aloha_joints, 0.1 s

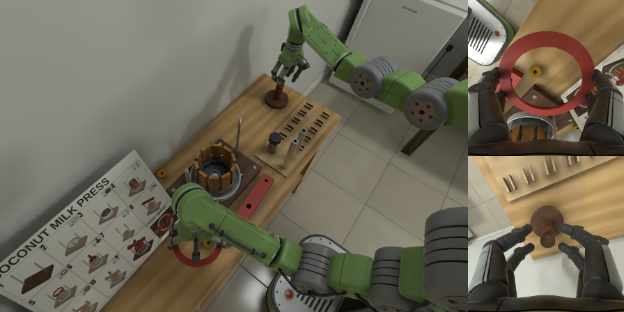R joints 17 42 21 35 139 120 50, 642 -369 136, 0 0 -100, 31 95 0, 42, tips 18 -29 147, 18 29 146, -18 29 146, -18 -29 147. L joints 16 1 31 80 121 146 -33, 488 314 98, 1 1 -100, 76 66 1, 126, tips 19 77 144, 18 -75 145, -18 -75 146, -18 76 145. Torso joints 733. Base. Camera 291 466 928, 30 -45 -84, -78 -62 5
[0.278, 0.017, 0.545, 1.399, 2.119, 2.543, -0.584, 1.00, 0.019, 0.077, 0.144, 0.018, -0.075, 0.145, -0.018, -0.075, 0.146, -0.018, 0.076, 0.145, 0.296, 0.725, 0.366, 0.603, 2.429, 2.087, 0.877, 0.33, 0.018, -0.029, 0.147, 0.018, 0.029, 0.146, -0.018, 0.029, 0.146, -0.018, -0.029, 0.147, 0.733, 0.000, 0.000, 0.000]

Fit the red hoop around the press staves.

[0.177, -0.093, 0.761, 1.362, 1.952, 2.742, -0.798, 0.96, 0.018, 0.053, 0.150, 0.018, -0.039, 0.152, -0.018, -0.042, 0.153, -0.018, 0.040, 0.152, 0.296, 0.724, 0.366, 0.604, 2.430, 2.087, 0.878, 0.33, 0.018, -0.029, 0.147, 0.018, 0.029, 0.146, -0.018, 0.029, 0.146, -0.018, -0.029, 0.146, 0.733, 0.000, 0.000, 0.000]
